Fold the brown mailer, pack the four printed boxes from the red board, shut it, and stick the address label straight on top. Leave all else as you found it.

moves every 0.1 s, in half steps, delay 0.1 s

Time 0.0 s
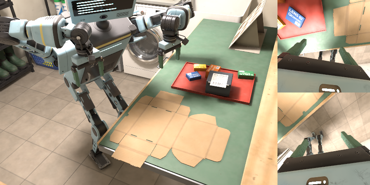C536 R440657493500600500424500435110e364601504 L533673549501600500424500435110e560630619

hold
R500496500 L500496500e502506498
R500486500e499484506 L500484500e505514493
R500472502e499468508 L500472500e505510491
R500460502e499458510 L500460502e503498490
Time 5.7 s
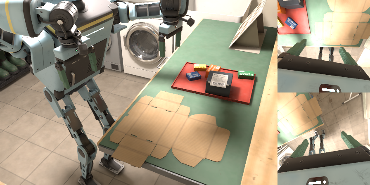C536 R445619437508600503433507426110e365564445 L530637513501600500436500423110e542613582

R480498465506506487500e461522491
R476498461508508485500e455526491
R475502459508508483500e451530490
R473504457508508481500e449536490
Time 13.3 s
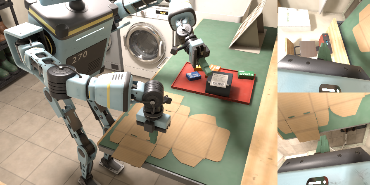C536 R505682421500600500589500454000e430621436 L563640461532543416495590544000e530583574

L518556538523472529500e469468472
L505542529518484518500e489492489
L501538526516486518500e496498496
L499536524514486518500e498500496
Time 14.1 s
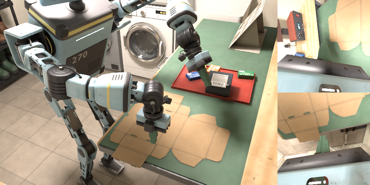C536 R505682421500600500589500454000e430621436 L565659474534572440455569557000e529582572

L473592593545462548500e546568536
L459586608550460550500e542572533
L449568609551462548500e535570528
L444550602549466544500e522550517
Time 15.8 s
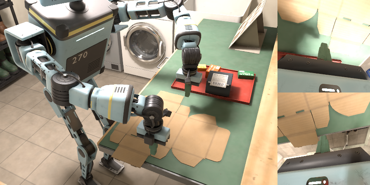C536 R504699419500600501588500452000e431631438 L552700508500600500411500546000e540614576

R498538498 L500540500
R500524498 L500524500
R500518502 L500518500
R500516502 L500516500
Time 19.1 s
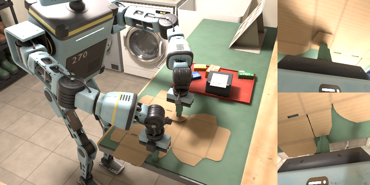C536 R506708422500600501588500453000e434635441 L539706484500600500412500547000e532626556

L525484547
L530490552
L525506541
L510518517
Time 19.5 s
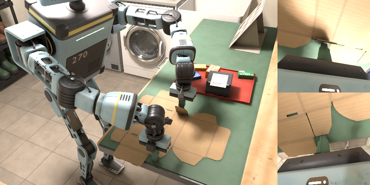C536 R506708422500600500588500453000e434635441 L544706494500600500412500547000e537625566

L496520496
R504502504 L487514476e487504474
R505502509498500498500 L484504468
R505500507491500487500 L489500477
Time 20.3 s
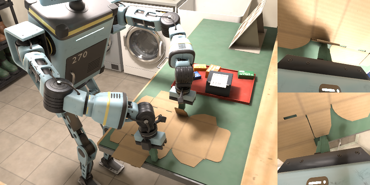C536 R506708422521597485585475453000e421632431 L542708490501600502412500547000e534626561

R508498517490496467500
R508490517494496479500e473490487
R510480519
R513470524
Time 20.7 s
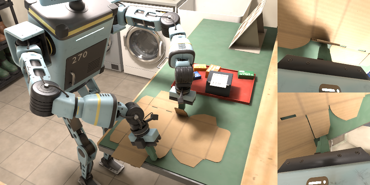C536 R506704422534591478580459456000e415630428 L542708490501600502412500547000e534626561

R515470530
R520468539509496505500
R526470549514496514500 L491500489
R531484560518498522500 L495500495
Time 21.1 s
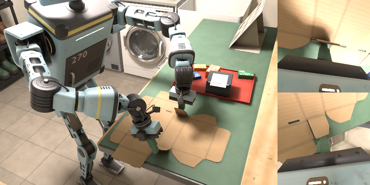C536 R509697427530594483582465455000e419626429 L542708490501600501412500547000e534626560

R530498556517500528500 L502500504
R527510547517500530500 L505500507
R521524543517498528500
R517540540515500524500
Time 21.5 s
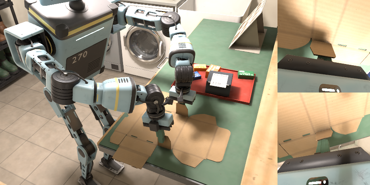C536 R515701439507600497588493453000e434629441 L542708491500600500412500547000e535626562

R518542534510500519500
R512536522505500511500
R502520504 L502496504
R485486470e486484480 L511472523
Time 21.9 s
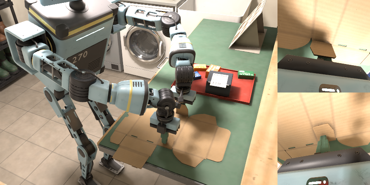C536 R516706442500600501588500452000e442634449 L543707491500600500412500547000e535626562

R467460442 L517448546
R447454435 L495450560
R432468448 L466468566
R418484480 L444484564e516470554
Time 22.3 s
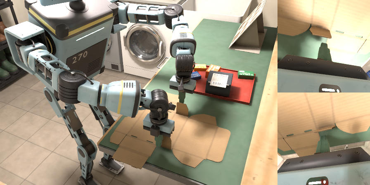C536 R504698430501600500588499452000e431628438 L539698504500600499412501547000e540619576

R410490510e413476439 L436492561
R404494525e413478449 L430496560
R402496529e412482457 L430496560
R400496528 L430496560
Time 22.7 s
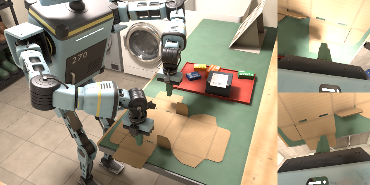C536 R483697436501600500588499452000e411624426 L524697517500600499412501547000e542614586

R400496528 L428498562
R402494527 L430494560502500500500
R404496527 L433496559e501492522
R440498517 L457498537
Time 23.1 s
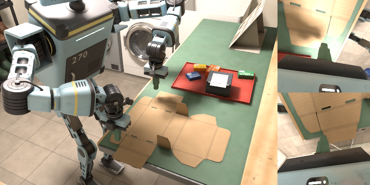C536 R464696441501600500588499452000e392622421 L510696529500600500412501547000e543613592

R479500506
L500502500
hold
L500500500
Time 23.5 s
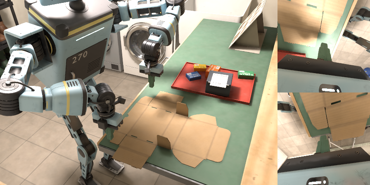C536 R461696442500600500588500452000e390622420 L509696530500600500412500547000e543612593

hold
R500504500 L500504500
R500532496 L497532494500498500500
R501564492 L491564489500496500500
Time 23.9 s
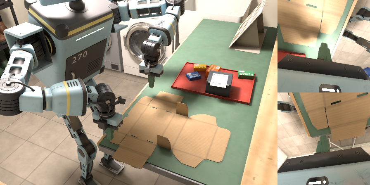C536 R461698442500600500588500452000e390623420 L508698530500600500411500546000e543614592

R499564494e508522501 L491564491
R500544498 L495542495
R505518509 L495520491
R508506519 L492506485e496502479
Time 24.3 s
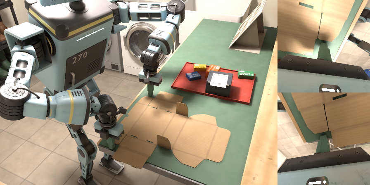C536 R462708441500600500588500452000e393627421 L507708528500600500411500545000e543621587

R512502522 L488502478e495496473
R512502520 L490502479502500502500
R510502517 L490500481504500515500
L490498479509500527500
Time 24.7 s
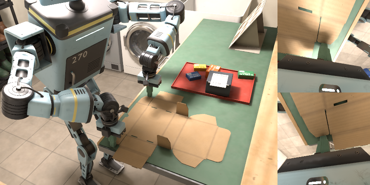C536 R463708443499600498587500452000e395627421 L506708527497600505411495545000e542620584

L490498479510500533500
L490496479508500535500
L490496479508500537500
L490496479508500535500
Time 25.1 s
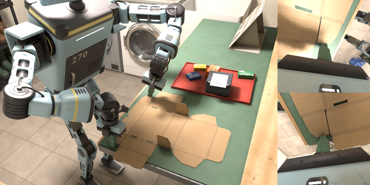C536 R463708443499600497587500452000e395627421 L506708527471594519416465542000e542625583

L490488479501498524500e497510492
L490478479
L487470474
L483466470
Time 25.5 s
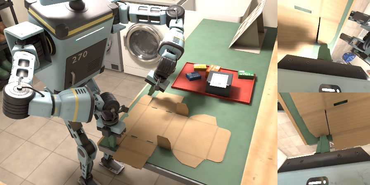C536 R463708443499600497587500451000e396627421 L505703526465591522418459540000e542624582

L481464459489498495500
R508504519 L474468449484500486500
R505504511 L470482446482500480500
R498502498 L472496448483498474500
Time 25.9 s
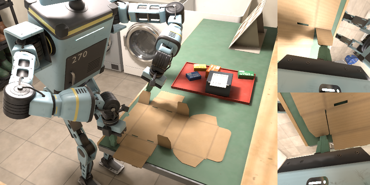C536 R463708445500600499588500452000e396627421 L501698517474595514415470544000e541619577

R497502494 L477508453483498470500e484474452
R496502496 L479522457483500470500e480480447
L480536461487500476500e480498449
L482542466488500480500
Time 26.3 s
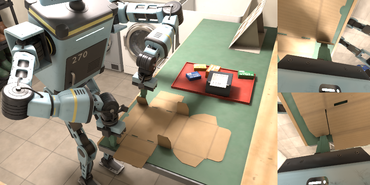C536 R463708444500600500588500452000e394628421 L496702508495600503411494545000e536616565

L488538478493500489500
L497526494
L512500520
L525484543
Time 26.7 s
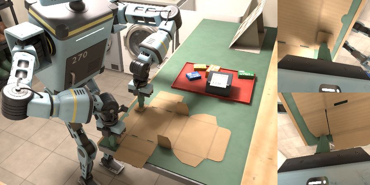C536 R463708444500600500588500452000e394628421 L495706506500600500411500545000e535618563

L528488552
L523504545
L510516521e505502513
L498520498
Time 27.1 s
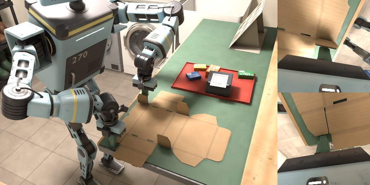C536 R463708444500600500588500452000e394628421 L500706515499600500411499545000e539617571

R504502504 L489514477500500498500
R505502511502498502500 L484506468
R505502509507498513500 L489500477
R507500513515500524500 L490500481
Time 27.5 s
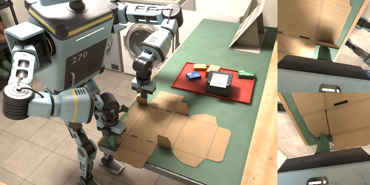C536 R463708444495600501588504452000e397628422 L498708512501600502411500545000e537618566

R507498513521500529500
R508498515521500531500
R508498515521500531500
R508498515521500527500
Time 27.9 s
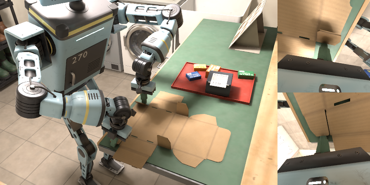C536 R463707443469594514582534455000e408630425 L498708512501600503411500545000e537618566

R508490517516500516500e535502514
R510480519
R512470522
R515468528
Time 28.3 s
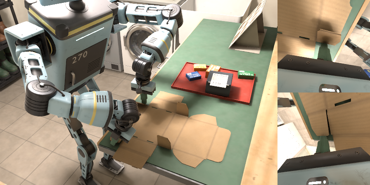C536 R463704444463591517580541456000e411628426 L498708512501600503411500545000e537618566

R520468537501500490500
R525470547496500481500
R526482549491500475500 L498498496
R528494552487500470500 L504498504
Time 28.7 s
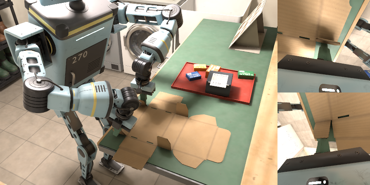C536 R467697452474596513584529455000e411625426 L498708511501600501411500545000e537618566

R527508547486500468500e496490498 L503500506
R523522543485500470500
R517540540489500475500
R520542535492500479500 L502498498
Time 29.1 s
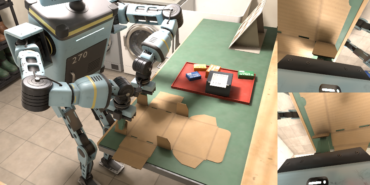C536 R473703463497600502588504453000e411625426 L498708511500600500411500545000e537619567

R514538522495500489500
R505524507498500496500 L502498502
R488492478 L510480517
R474466451 L520458535
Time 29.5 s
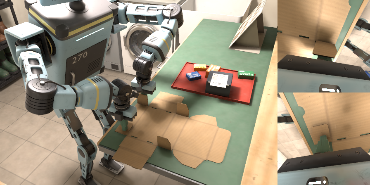C536 R472704461500600500588500453000e410627426 L500705514500600500411500545000e538617569

R468456432e440466479 L531450542e515460560
R471462424 L542454539
R489470420 L555466531
R510474419 L564476524
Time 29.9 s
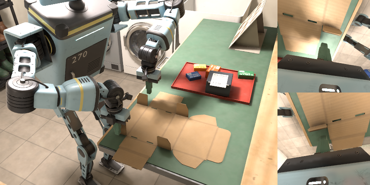C536 R468697447501600501588500453000e398622422 L508696521500600500411500545000e541610583

R522472418 L570478520
R523474422 L566480520
R516484450 L541486513
L514494504
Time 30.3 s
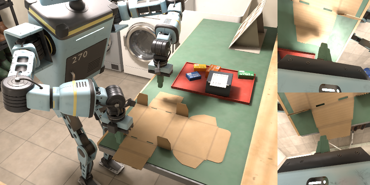C536 R472692431500600501588500453000e398620422 L521692525500600500411500545000e543609593

L502500500
hold
hold
hold
R503524460 L532524516e503508523
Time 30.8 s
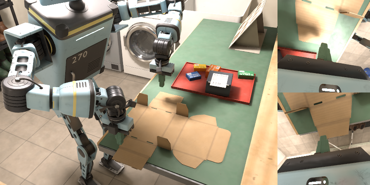C536 R472692431500600500588500453000e398620422 L521692525500600500411500545000e543609593

R505546420 L566546534e505520541
R506558412500502502500 L576556539e505528543
R506554428 L563554532e503528529
R503550456 L536550520e502524514
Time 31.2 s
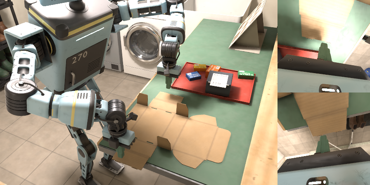C536 R473703414500600500588501452000e401626422 L536703533500600500411500545000e544614601

R502544486 L511540505e502520498
R505526507 L497524492e502512486
R512506518 L490506479e500502480
R513500524 L487502474e499502474
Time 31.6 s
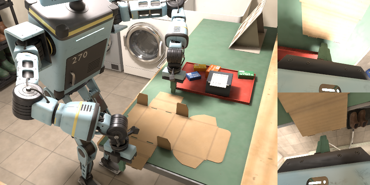C536 R475709414500600500588500452000e403629423 L536708532500600500411500545000e544617599

R511500523 L487502476498500498500e499500476
R508500515 L492500485491500487500
L494500485485500476500
L494498485479502471500
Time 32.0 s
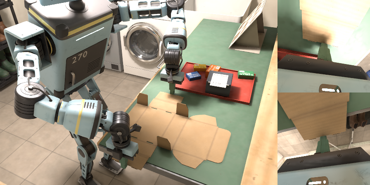C536 R475709416499600498587500451000e404629423 L535708530511599498411511544000e544616597

L493500487477502469500e501512510
L493500487479502469500e503528512
L493498487481502474500
L492488485486502484500
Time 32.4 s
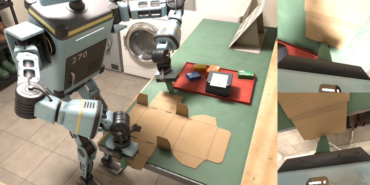C536 R475709416499600498587500451000e404629423 L535707530533594487416535542000e544620599

L492476483
L489464477494504501500
L483460470495504505500
L478466461500504516500
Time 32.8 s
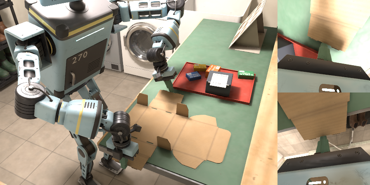C536 R475709415499600498587500451000e404629423 L535701528537592485418540541000e544617599

L475478453507504527500
L470496446510504535500
L477510457514500536500
L484530468514500532500e497516459
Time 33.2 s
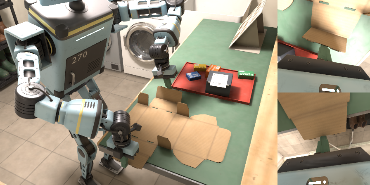C536 R476709417499600499588500452000e404629424 L530698520519598491413521544000e543615591

L488548478511500525500e497528461
L492556483508500519500e496534465
L494534483505500513500
L490506483
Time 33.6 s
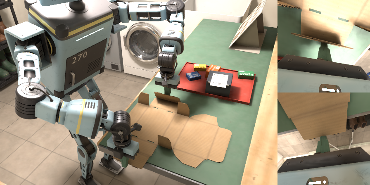C536 R476709417499600499588500452000e404629424 L529706516502600500410502545000e542620584

L489494489
L493482491498502502500
L495474491
L495468487
